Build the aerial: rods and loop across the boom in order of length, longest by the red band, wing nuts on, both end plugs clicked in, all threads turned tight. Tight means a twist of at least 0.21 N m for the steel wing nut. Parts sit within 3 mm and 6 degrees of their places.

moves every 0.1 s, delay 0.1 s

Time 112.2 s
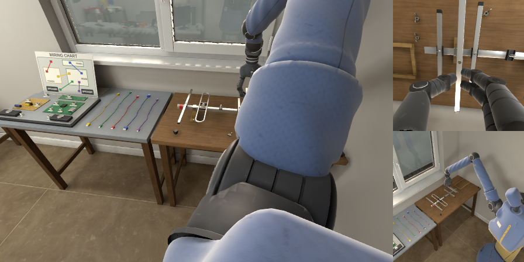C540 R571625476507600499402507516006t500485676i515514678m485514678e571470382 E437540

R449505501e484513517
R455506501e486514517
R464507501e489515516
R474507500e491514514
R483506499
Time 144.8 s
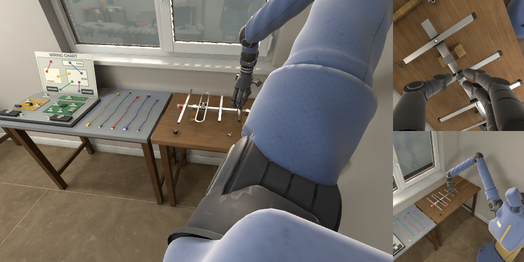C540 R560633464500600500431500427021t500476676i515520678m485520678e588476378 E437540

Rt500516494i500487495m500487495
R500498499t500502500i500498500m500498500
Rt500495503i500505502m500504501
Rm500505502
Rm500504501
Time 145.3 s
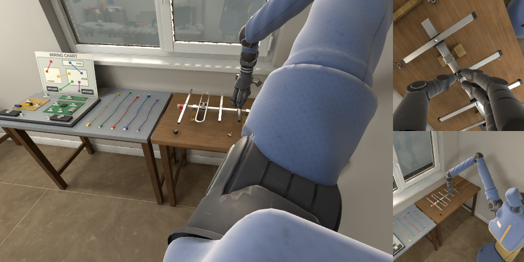C540 R560633464500600500431500427013t500481676i515517677m485518677e588476378 E437540

R500499499501496500500m500501500
R500498499501488500500
R501498499500483500500
R501498499500482500500
R501499499501481500500
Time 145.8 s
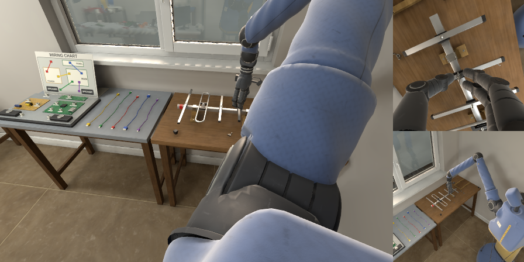C540 R560633464500600500443500418018t500479677i515519678m485520678e586475378 E437540

R501498499501481500500
R501498499500486500500
R500499499500493500500
R500500499
hold
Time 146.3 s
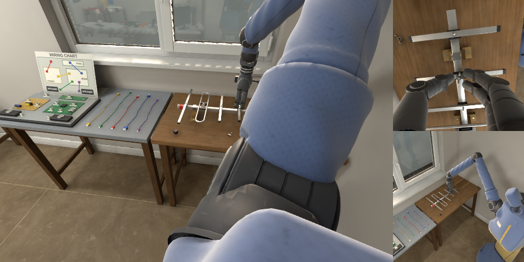C540 R561633464500600500467500405018t500479677i515519678m485520678e583473378 E437540

hold
hold
R501497499t500502500i500499500m500499500
R501497499500501500500t500509497i500494498m500494498
Rt500505500i500495500m500496500
Rt500504501m500497501
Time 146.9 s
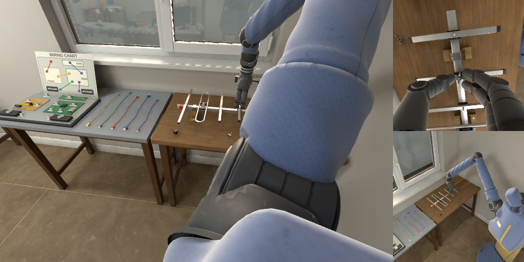C540 R561633464500600500466500406010t500484675i515516677m485517677e583473378 E437540

Rt500502501i500498501m500498501
Rt500504500i500496500m500496500
Rt500505500i500496500m500495500
Rt500504500i500495500m500495500
Rt500503500i500501500m500495500
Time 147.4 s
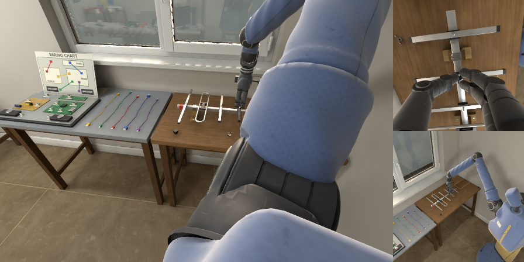C540 R561633464500600500466500406000t500490676i515512678m485512678e583473378 E437540

R500498499500501500500t500506497i500495498m500495498
R500499499500508500500t500516492i500487494m500488494
R500499498500515501500t500518490i500484493m500485492
R501498498501519501500
R501498498500520500500t500513493
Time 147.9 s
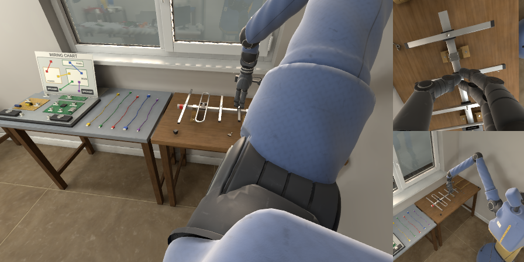C540 R560633464499600500453500412000t500497673i515509677m485509677e585474378 E437540

R501500499500520500500i500488494m500487494
R501501499500520500500i500492497m500488495e505510505
R501501499500519500500t500511494i500491496m500486494
R501501499500519500500t500512494i500490496
R501501499500520500500t500512493m500485493
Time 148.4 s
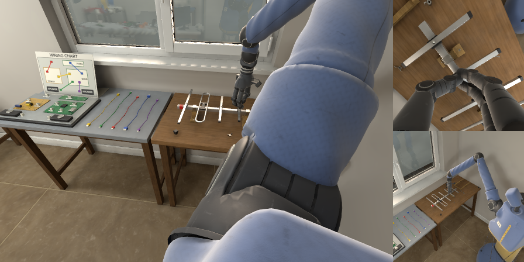C539 R560632464500600500425500434000t500499672i515505675m485509677e589477377 E437540

R501501499500520500500t500513493i500489495
R501501498500520500500
R501501498500520500500m500484493
R501501498500520500500
R501501498500519500500
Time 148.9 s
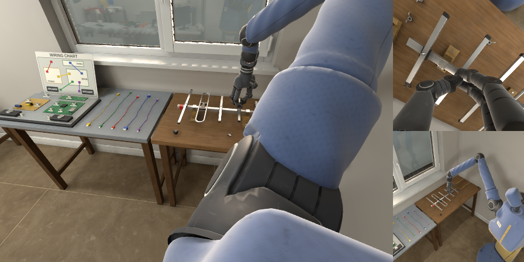C539 R560632464500600501406500465000t500499673i515505675m485509677e594480377 E437540

R501501498500514500500
R501501499499510500500
R501501499499508499500
R501501498500507499500i500489495
R501501498500507500500
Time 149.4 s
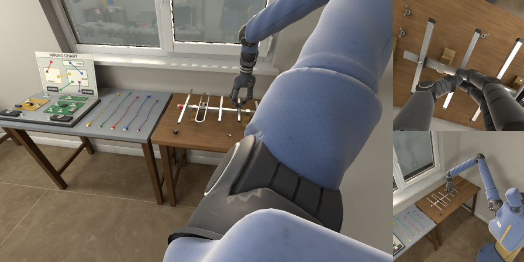C539 R560632464500600500401500486000t500498673i515505675m485510677e596483377 E437540

R501501498500507500500
R501501498500507500500
R501501498500507500500t500514492i500489495
R501501498499507500500
R501501498499507500500
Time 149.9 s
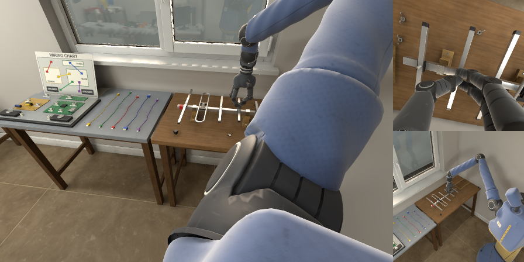C539 R560632464500600501400500497000t500498673i515504676m485510677e598484376 E437540

R501501498500508500500
R500498499500500500500
hold
hold
hold
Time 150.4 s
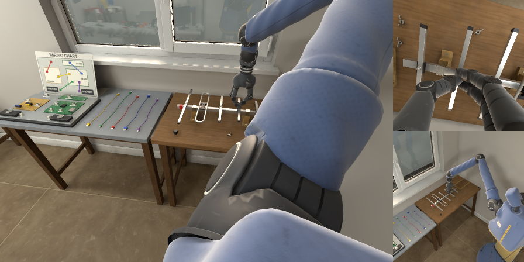C540 R559632464500600500400500500000t500498673i515504676m485509677e598484376 E437540

hold
R501499499500502500500
R501499499500509500500
R501500498500516500500
R500500498500519500500
R500501498500520500500i500489495
R500502498500520501500t500516491i500489495m500482492
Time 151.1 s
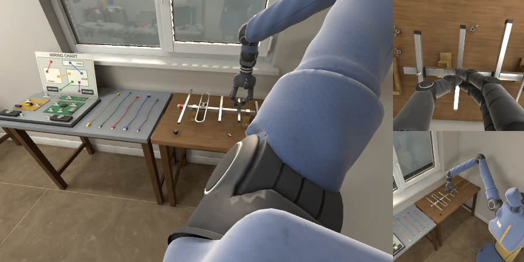C539 R559632464500600500402500518000t500498674i515503675m485510678e600486376 E437540

R501503498500519501500m500481492
R501503498499513500500t500518490i500489494m500480491
hold
Rt500517490i500491495m500482493
Rt500518489i500490494m500481492
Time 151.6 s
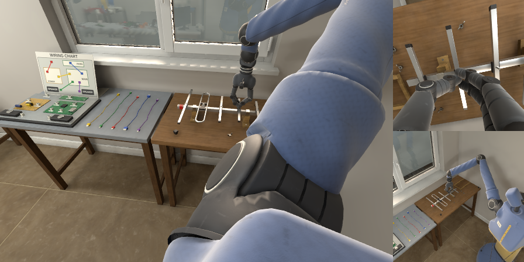C539 R559632464500600501409499541000t500496674i515501675m485510677e603489376 E437540

R500499499500500500500
Rt500519489i500489494m500480492
Rt500520488m500480491
Rt500521487i500488493
R500498499500500500500m500479490
Ri500487493
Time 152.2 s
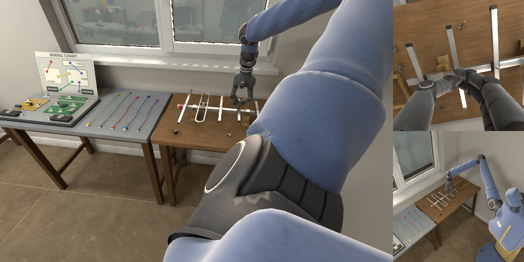C539 R559632464500600502409499540000t500496674i515501675m485510677e603488376 E437540

Ri500488493
Rt500520486
R500498499500500500500i500489493
Rt500519486
Ri500490493
Rt500518487i500491494
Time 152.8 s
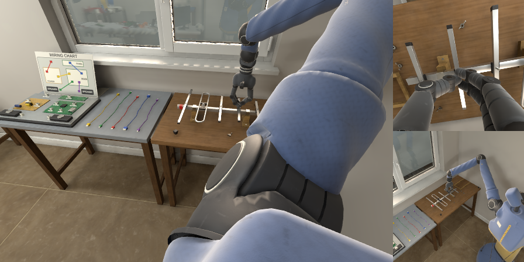C540 R559632464500600502408499539000t500496673i515501674m485509677e603488375 E437540

Ri500492494
R501499498499502500500t500515489i500494496m500482492
R501502498499503500500t500501495i500506500m500493496
R501503497498504500500t500484501i500520504m500506500
R502503497t500477503i500526506m500512501
Rt500479505m500513503
Rt500490502i500509502m500513503
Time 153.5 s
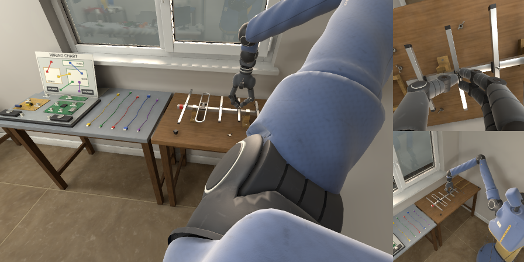C539 R559632464500600501409500542009t500483673i515516677m485512676e603489376 E437540

Rt500498501
Rt500501501i500499500m500501500
Rt500502501i500498500m500498500
hold
Rt500502500i500498500
R500498499t500502500
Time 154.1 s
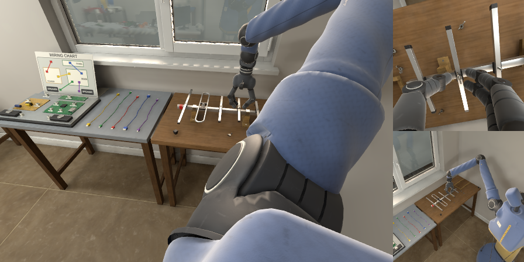C540 R559633463500600500409500542026t500475676i515524679m485522678e603489376 E437540

R501496499501499500500
R502492499502497499500i500499499
R504487498503494499500t500501500
R506483498505490498500i500499500m500499500
R510480498509486496500t500501500i500499500
R513478497512481493500
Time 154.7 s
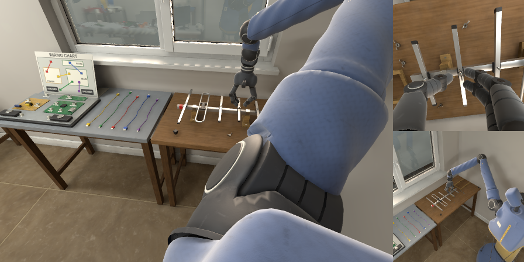C540 R561629463502600505406500534023t500477676i515522678m485522678e603485372 E437540

R516478497513476491500
R517480497514475490500
R517483498514476490500
R515486498512479491500
R511490498509483492500
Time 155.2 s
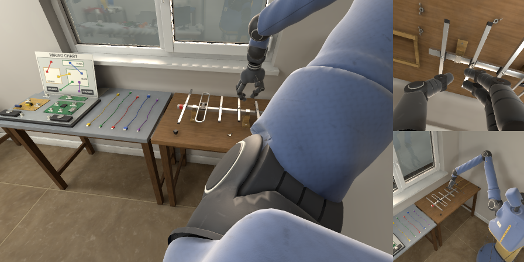C539 R569619464510595531401512494021t500477676i515521678m485521678e605471359 E437540

R508493498506488494500
R504495499504493496500
R502497499
hold
R500499499501500500500
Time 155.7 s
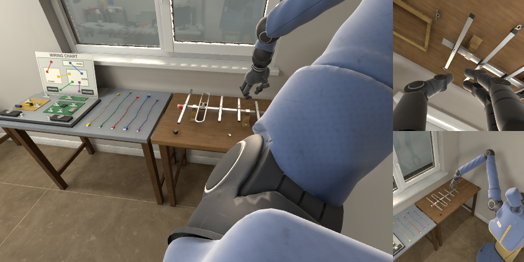C539 R573615464512590542406523477021t500477676i515521678m485521678e606467353 E437540

hold
hold
B502501499
B508502496
B516505492
